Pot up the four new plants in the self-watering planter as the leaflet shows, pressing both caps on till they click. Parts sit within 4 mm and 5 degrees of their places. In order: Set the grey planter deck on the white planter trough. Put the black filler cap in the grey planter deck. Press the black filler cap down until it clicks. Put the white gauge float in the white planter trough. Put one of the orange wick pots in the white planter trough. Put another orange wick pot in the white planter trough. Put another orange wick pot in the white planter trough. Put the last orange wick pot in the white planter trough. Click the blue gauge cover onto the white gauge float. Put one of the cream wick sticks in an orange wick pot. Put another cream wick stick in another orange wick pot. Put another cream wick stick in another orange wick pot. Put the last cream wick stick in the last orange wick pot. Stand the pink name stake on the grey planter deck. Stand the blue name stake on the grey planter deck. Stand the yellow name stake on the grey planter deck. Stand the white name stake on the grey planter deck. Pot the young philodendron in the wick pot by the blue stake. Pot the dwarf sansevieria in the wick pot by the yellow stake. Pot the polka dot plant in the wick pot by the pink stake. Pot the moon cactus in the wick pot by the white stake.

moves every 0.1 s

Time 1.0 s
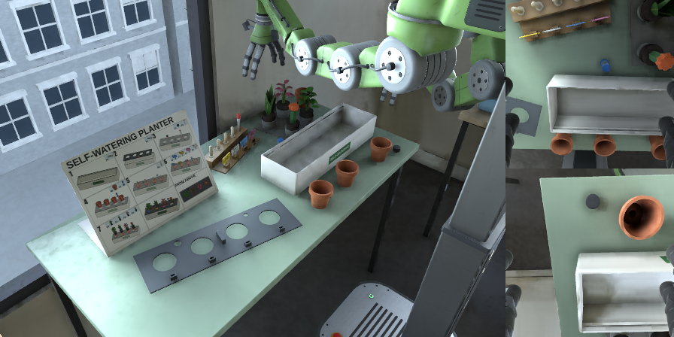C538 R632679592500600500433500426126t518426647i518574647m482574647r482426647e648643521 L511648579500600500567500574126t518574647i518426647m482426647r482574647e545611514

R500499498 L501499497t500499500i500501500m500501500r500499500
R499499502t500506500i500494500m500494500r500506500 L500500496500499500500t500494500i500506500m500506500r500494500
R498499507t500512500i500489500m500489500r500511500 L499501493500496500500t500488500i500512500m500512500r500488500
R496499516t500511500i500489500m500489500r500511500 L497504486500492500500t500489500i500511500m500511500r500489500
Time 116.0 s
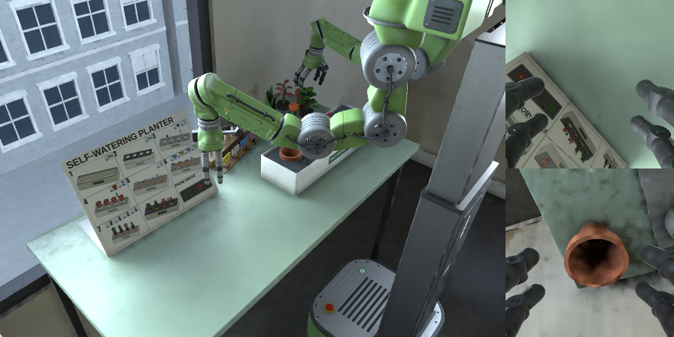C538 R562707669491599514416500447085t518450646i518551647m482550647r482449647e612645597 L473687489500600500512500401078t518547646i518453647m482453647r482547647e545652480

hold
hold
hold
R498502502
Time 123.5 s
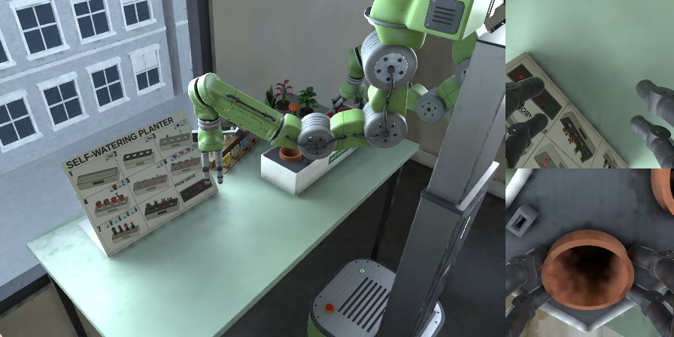C538 R594710610499599516400499495067t519458647i518541646m482539647r482457646e648665546 L473687489500600500512500401078t518547646i518453647m482453647r482547647e545652480

Rt500495500i500506500m500507500r500496500
Rt500494500i500507500m500509500r500495500
Ri500507500m500506500r500497500
Rt499500500i500505500m500502500r500499500
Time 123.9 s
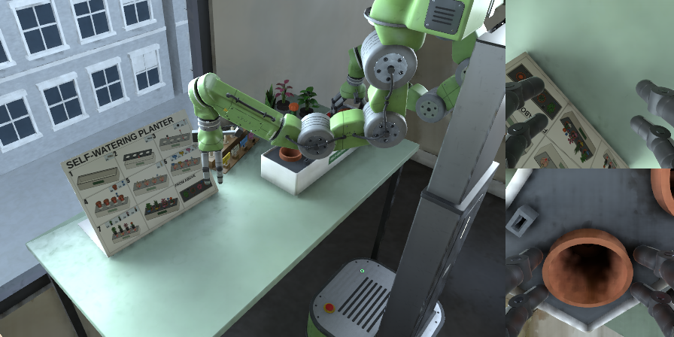C538 R594710610499599516400499495078t519452647i518546646m482547647r482453647e648665546 L473687489500600500512500401078t518547646i518453647m482453647r482547647e545652480

Ri500504500r500501500
hold
Rt500501500i500501501
hold
Ri500499501
R501499500 L502500501t500498500i500503500m500502500r500498500
R501494500i500499500 L504500506500501500500t500492500i500509500m500508500r500492500
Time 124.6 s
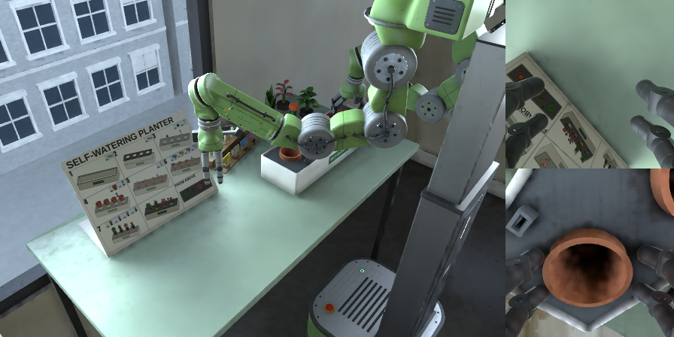C538 R594710610499599516400499495079t518454647i518549647m482547647r482453647e648665547 L473687489500600500512500401077t518547646i518454647m482454647r482547647e545652480

R501487500i500498500e499499501 L508501513500503500500t500488500i500512500m500512500r500488500e507498504
R500478502e498501502 L515504525500505500500t500488500i500512500m500512500r500488500e514496507
R497471507499500500500 L521506536500506500500t500488500i500512500m500512500r500488500
R490470518497500499500 L525507544500508500500t500498499i500504499m500504499r500496499
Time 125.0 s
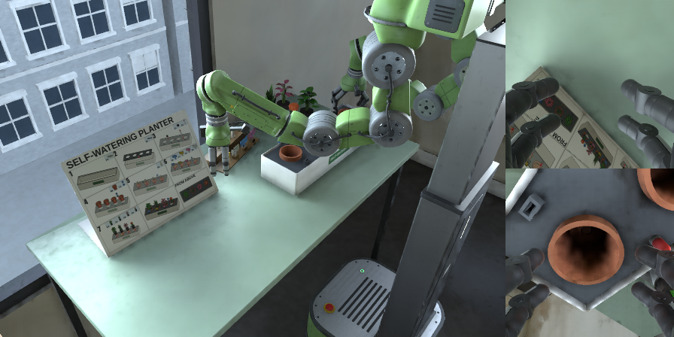C538 R594701611498599516400499495078t518454647i518547647m482547647r482453647e646663549 L479689499500600499506499400049t518532647i518468647m482467647r482533647e550651483

R484473527496500499500 L526508547500509500500t500488497i500519495m500519495r500481495
R484474535495500500500 L526509548501509500500t500496500i500504500m500504500r500496500
R489475540495500500500 L526508548501509500500m500501501r500498501
R500475542495500500500 L527508547501509500500t500495500i500508499m500508499r500492499
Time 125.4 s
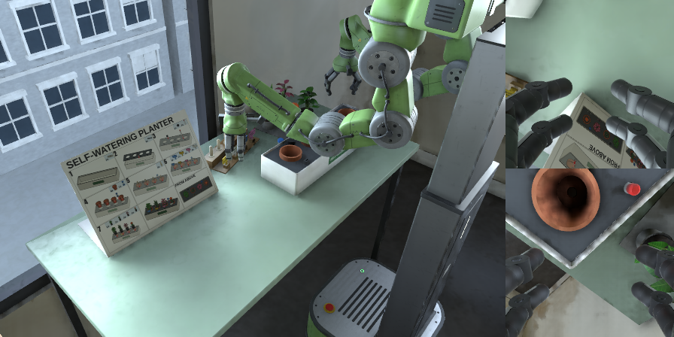C538 R587690626500600509400500495077t518454647i518547647m482547647r482453647e633655564 L490693520500600499492499400034t518526646i518476646m482476646r482525646e555655488

R510475542495500500500 L528508547501508500500t500500501i500498501m500498501r500502501
R517477537496500500500 L528507547501508499500m500497501r500503501
R519480531497500500500 L527507547501509499500
R516486522498500500500 L526508546501509500500
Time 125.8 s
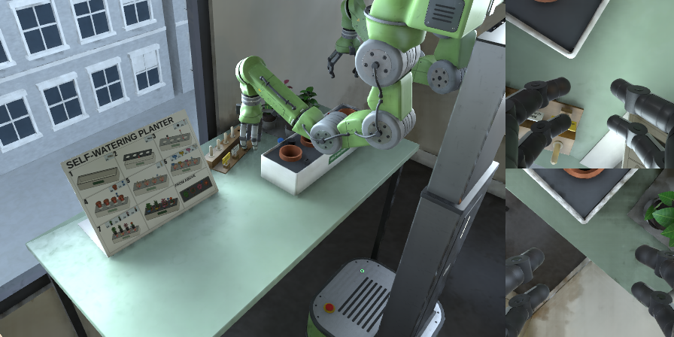C538 R593680642500600501400500495077t518454647i518547647m482547647r482453647e629644578 L502696541500600499479499402034t518525647i518475646m482475647r482525647e558658494

R510491513499500499500 L526508546501509500500
R505495505e500489504 L526508547501509500500
L525508547501509500500
L525509546501509500500
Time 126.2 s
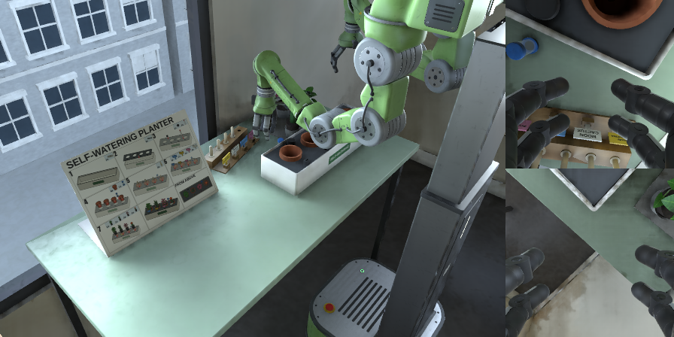C538 R596678646501600500400501495077t518454647i518547647m482547647r482453647e629639581 L513700562500600499466499406035t518525647i518474647m482474647r482526647e558660504

L525510545502508499500
L522513539502507499500
L518515532501506500500
L511516519501504500500
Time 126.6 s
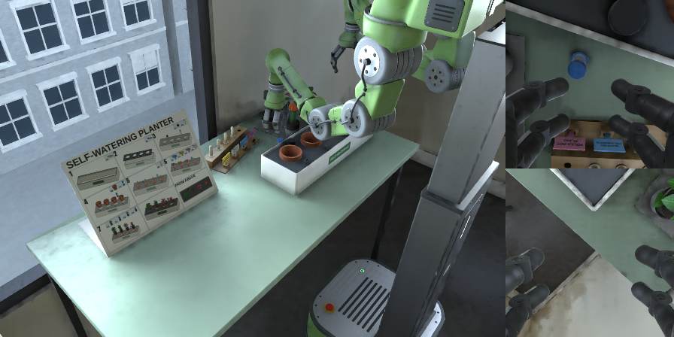C538 R596678646501600500400501495077t518454647i518547647m482547647r482453647e629639581 L523706580500600499456499410035t518525647i518474647m482474647r482526647e559661514

L504513507
L500507500
L499501499
hold
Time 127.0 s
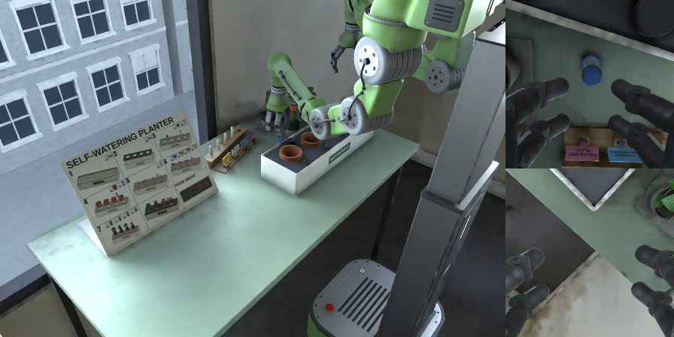C538 R596678646501600500400501495077t518454647i518547647m482547647r482453647e629639580 L525710582500600499454500411035t518525647i518474647m482474647r482526647e559662515

Le501486497
L500500499
hold
R500499498 Le501485497
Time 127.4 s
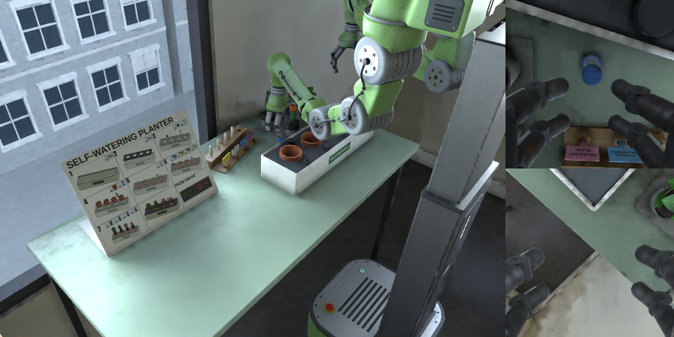C538 R596678646501600500400501495077t518454647i518547647m482547647r482453647e629639581 L524711582500600500454500411035t518525647i518474647m482474647r482526647e559662515

R499499498 Le501484497
R499499498 Le501484497
Le501484497
Le501484497
Le501484497
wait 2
